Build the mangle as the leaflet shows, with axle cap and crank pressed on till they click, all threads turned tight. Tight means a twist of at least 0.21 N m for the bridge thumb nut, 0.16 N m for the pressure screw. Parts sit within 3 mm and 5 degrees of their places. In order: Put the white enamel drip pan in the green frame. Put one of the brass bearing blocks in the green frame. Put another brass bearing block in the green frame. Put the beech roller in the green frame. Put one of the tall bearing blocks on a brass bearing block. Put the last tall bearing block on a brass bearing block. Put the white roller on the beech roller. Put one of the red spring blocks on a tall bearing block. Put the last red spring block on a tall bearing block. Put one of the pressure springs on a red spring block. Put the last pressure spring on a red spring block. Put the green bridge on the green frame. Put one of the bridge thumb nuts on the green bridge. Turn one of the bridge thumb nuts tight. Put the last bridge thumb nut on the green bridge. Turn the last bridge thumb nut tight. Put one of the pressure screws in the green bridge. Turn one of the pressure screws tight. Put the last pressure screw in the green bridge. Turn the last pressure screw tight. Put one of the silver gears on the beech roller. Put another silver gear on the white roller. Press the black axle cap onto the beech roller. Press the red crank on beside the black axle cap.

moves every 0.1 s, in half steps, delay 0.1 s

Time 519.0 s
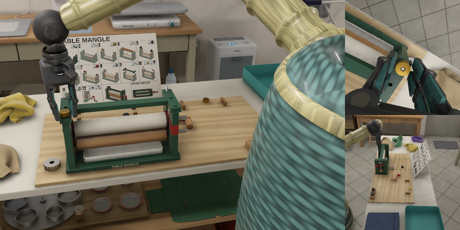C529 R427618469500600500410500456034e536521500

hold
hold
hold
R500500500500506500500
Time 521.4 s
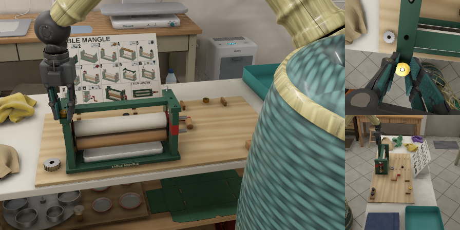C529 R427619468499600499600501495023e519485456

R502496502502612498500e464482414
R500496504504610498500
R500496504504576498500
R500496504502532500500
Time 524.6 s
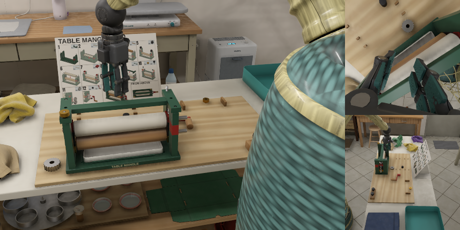C529 R460618507499600500578500438040e537479463

R566526577502460500500e561526569
R566526577502460500503e562530567
R565528575500460500500e562532565
R565528575500460500500e562534561
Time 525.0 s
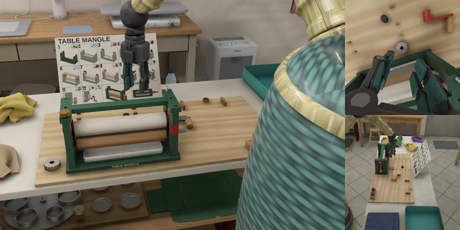C529 R474624524499600500594501465043e551484479

R565528575500460498500e563538559
R566528577502460498500e565542557
R566528577502460500500
R565528575500460500500
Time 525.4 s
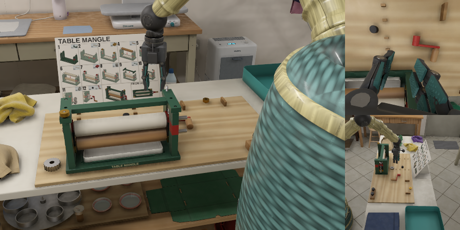C529 R489630541500600500600500495043e565493493

R565526575500460500500
R565528575500460500500e566550547
R565528575500460500500e566552543
R563528575502460500500e561554537
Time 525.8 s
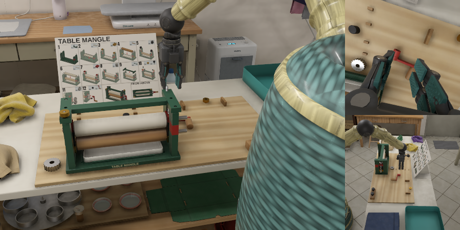C529 R503636558500600499597500525043e580504504

R563528575502462500500e558554533
R563526575502462500500e556556532
R565526575500460500500e552556528
R565528575500460500500e547556525
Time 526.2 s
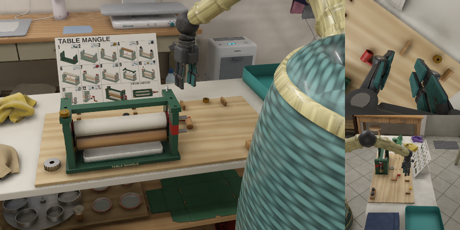C529 R518643575500600499585500553043e594516512

R563528573502460500500e543556523
R559526570502462500500
R549520557502470500500
R533514540502478500500
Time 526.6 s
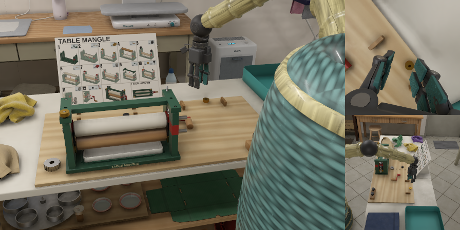C529 R532649591500600499566501575043e603529517

R516504518502488500500
hold
hold
R495494493
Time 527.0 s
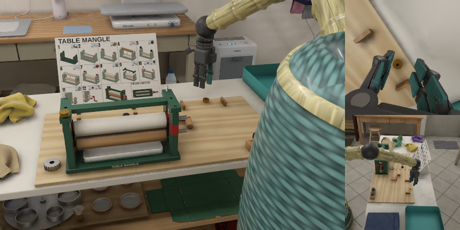C529 R536651596500600499560501580043e605532518

R497498490
R506514479
R517534470
R519550470e521536510
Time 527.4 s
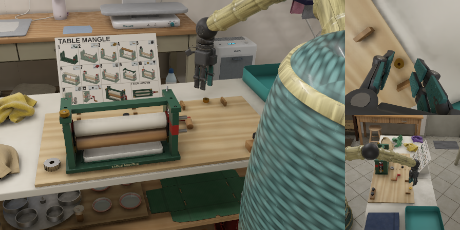C529 R537653593500600500560500580043e606530517

R516558478
R509558489
R504548498
R502530500
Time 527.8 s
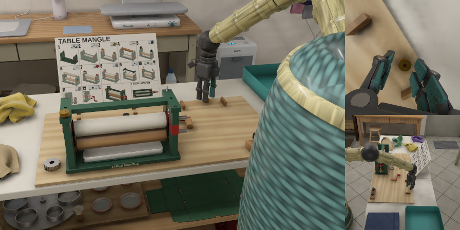C529 R539665589500600500560500580043e607535518

R502510500500500502500
R502500502
R502502502500500500469
hold
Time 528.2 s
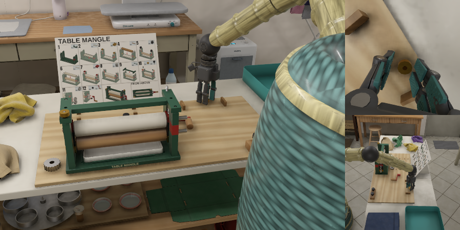C529 R539667589500600500560500580043e607537519

hold
hold
hold
hold
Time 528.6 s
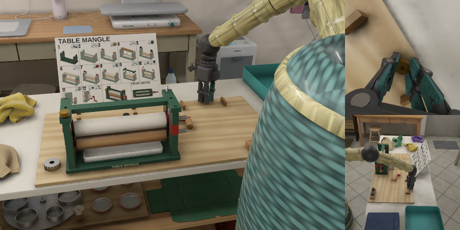C529 R539667590500600500560500580023e606538520

hold
R500482496500492500500
R497462492500480500500
R487446477500460500500e531484490
R477438460500440500500
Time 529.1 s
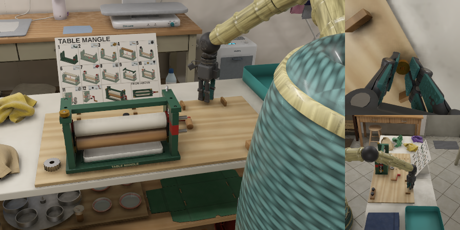C529 R539664589500600500555500584023e608537519

R472438447500428500500
R466442438500424500500
R464446432500422500500e529490490
R461448430500422500500e526500495
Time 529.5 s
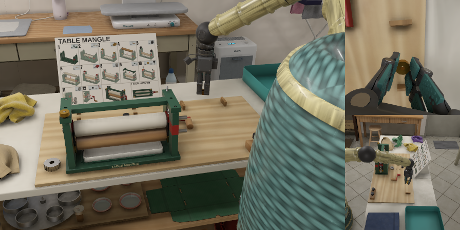C529 R534652580499600500507500600023e616531516

R461450430498422498500e524502495
R464452432498422498500e520502496
R464456434498422500500e518504498
R464456434498422500500e516504498
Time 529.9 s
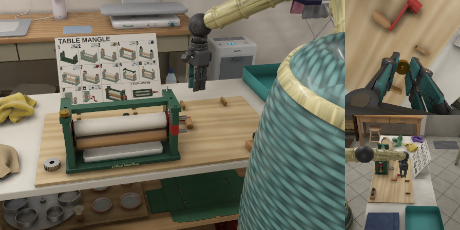C529 R526641565500600500449500586023e620528513

R466456436498422500500e512504499
R466458438498422500500e510500497
R467458440498422500500e506496497
R469458441498422500500e502494498
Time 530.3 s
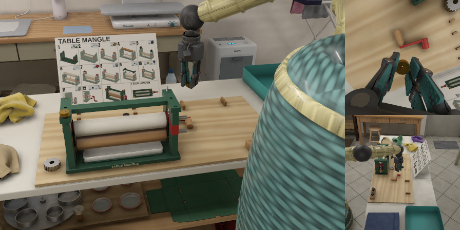C529 R518631550500600500410500543023e622527513

R469458441498422500500
R466454436498422500500
R462450432498422500500e492488497
R464452432498422500500e490492499
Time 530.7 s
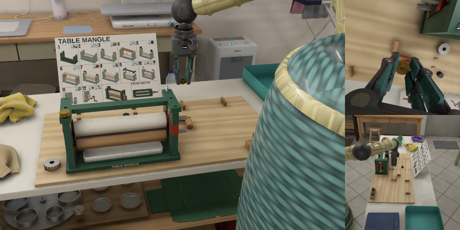C529 R511621538500600500401500485023e621524512

R464456432498422500500e486492500
R466458436498424500500
R469468439498428500500
R469476443498436502500
